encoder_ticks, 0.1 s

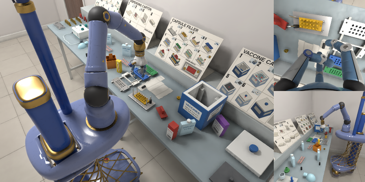R joints -54 36 -36 106 15 56 -60, 434 152 134, -12 -20 -97, 28 93 -23, 38, tips 0 28 103, 23 13 147, -23 13 146. Torso joints 561. Base. Camera -159 -570 906, 44 57 -69, 79 -62 0
1433,2461,1641,3252,2216,2683,1362,38,0,28,103,23,13,147,-23,13,146,561,0,0,2048

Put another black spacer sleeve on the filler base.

1418,2463,1650,3245,2167,2664,1320,38,0,28,103,23,13,147,-22,13,147,561,0,0,2048
